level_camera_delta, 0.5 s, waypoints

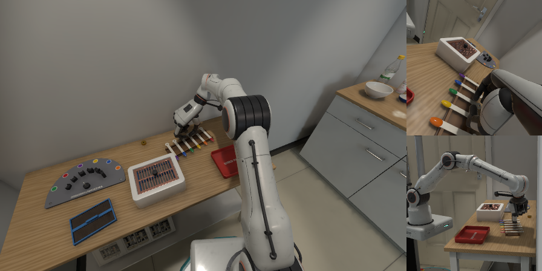R -81 633 617, -5 100 -3, -86 -6 -51, 2, tips 24 50 154, 25 84 157, 9 62 105, -14 57 94, -30 55 84. Base. Camera 671, 0 71 70, 100 0 0

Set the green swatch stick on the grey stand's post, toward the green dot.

R475528502500500500499t500500500i500500500m500500500r500500500l500500500 B500500500
